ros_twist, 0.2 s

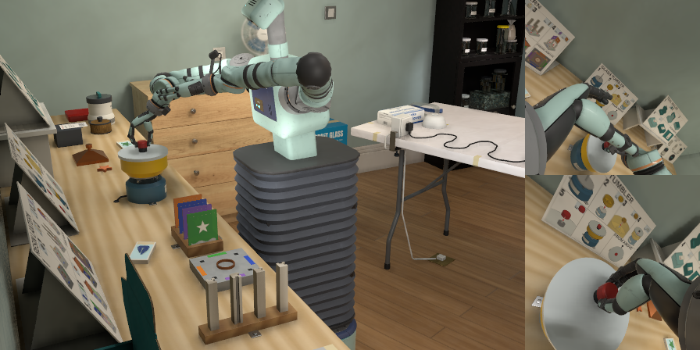R 499 -102 191, 0 0 -100, 93 -37 0, 25, tips 12 20 104, 18 57 106, 3 58 105. L 432 85 413, 28 -96 -5, -90 -28 33, 81, tips 13 10 103, 18 -89 104, 3 -89 105. Base. Camera 923 1859 783, -38 -86 -34, -91 41 -2

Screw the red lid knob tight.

right_twist: {linear: {x: 0.000, y: 0.000, z: 0.000}, angular: {x: 0.00, y: -0.01, z: 0.21}}
right_gripper: {position: 0.025}
right_thumb: {thumb_x: -0.009, thumb_y: -0.053, thumb_z: 0.013}
right_index: {index_x: -0.001, index_y: 0.044, index_z: 0.010}
right_middle: {middle_x: -0.001, middle_y: 0.024, middle_z: 0.007}
left_twist: {linear: {x: 0.001, y: 0.002, z: 0.000}, angular: {x: 0.00, y: 0.00, z: 0.00}}
left_gripper: {position: 0.081}
left_thumb: {thumb_x: 0.000, thumb_y: 0.000, thumb_z: 0.000}
left_index: {index_x: 0.000, index_y: 0.000, index_z: 0.000}
left_middle: {middle_x: 0.000, middle_y: 0.000, middle_z: 0.000}
cmd_vel: {linear: {x: 0.000, y: 0.000}, angular: {z: 0.00}}
